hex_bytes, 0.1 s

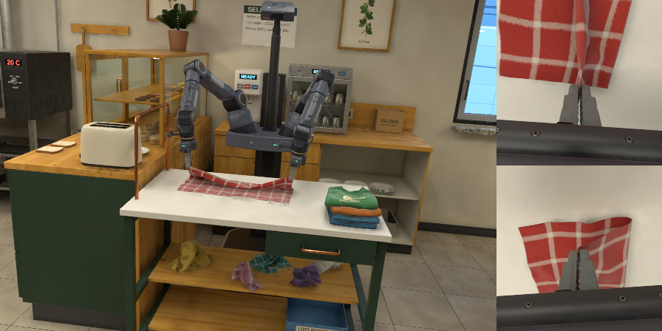R -255 572 2025, 7 100 2, 17 -3 99, 2. L 237 587 1954, -14 98 12, 14 -10 98, 3. Base. Camera 1452, 2 27 96, 100 -6 0

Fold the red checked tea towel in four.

80E78683F7ED803814F9880F79C8327C57FC7F7F50800800800
